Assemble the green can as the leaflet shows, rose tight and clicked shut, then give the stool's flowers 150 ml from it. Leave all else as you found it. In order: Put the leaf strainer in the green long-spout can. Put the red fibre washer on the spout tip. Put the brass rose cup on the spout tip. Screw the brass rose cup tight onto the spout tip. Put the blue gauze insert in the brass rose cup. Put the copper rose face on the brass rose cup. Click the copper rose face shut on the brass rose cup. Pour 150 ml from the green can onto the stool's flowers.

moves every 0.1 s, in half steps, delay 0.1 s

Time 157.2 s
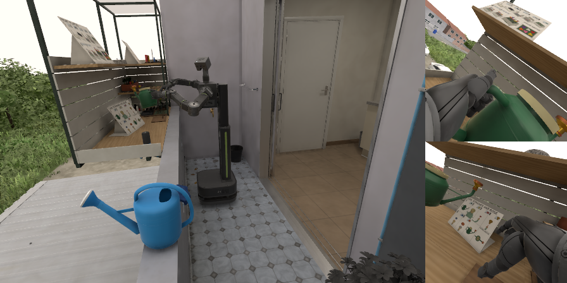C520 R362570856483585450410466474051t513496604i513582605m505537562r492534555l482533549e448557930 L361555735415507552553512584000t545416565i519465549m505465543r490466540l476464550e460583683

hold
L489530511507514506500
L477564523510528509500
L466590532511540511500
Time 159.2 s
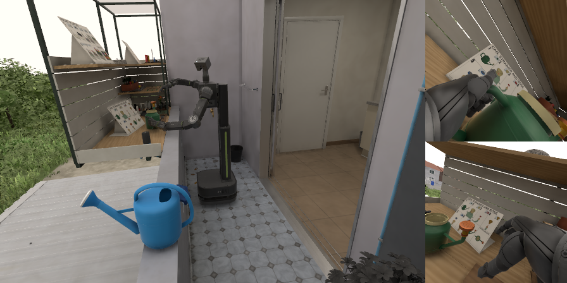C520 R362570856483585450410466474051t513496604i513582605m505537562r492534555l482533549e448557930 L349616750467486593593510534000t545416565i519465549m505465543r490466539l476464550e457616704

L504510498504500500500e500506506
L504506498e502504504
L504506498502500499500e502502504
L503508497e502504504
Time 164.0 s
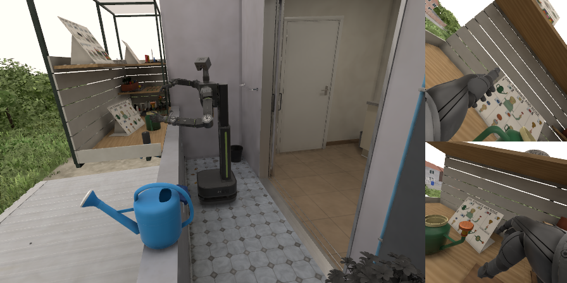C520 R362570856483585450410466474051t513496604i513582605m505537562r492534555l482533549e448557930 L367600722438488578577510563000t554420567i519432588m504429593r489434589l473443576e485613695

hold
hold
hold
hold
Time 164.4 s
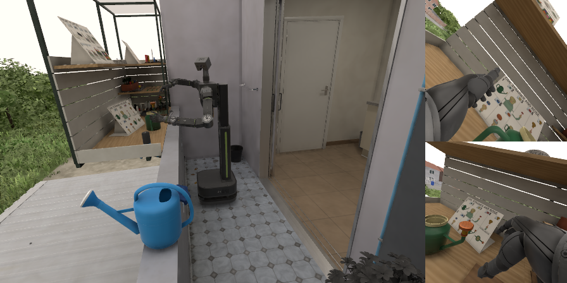C520 R362570856483585450410466474051t513496604i513582605m505537562r492534555l482533549e448557930 L367600722438488578577510563000t554420567i519432588m504429593r489434589l473443576e485613695

hold
hold
hold
hold
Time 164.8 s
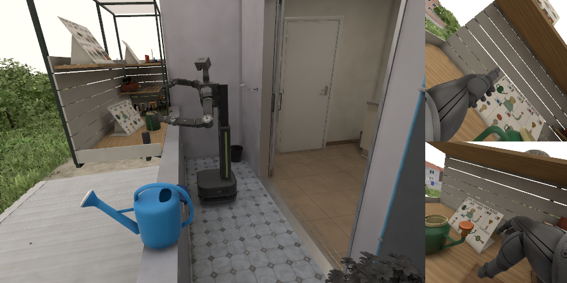C520 R362570856483585450410466474051t513496604i513582605m505537562r492534555l482533549e448557930 L367600722438488578577510563000t554420567i519432588m504429593r489434589l473443576e485613695

hold
hold
hold
hold
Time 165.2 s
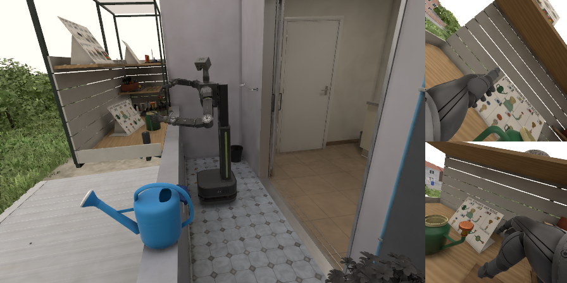C520 R362570856483585450410466474051t513496604i513582605m505537562r492534555l482533549e448557930 L367600722438488578577510563000t554420567i519432588m504429593r489434589l473443576e485613695

done
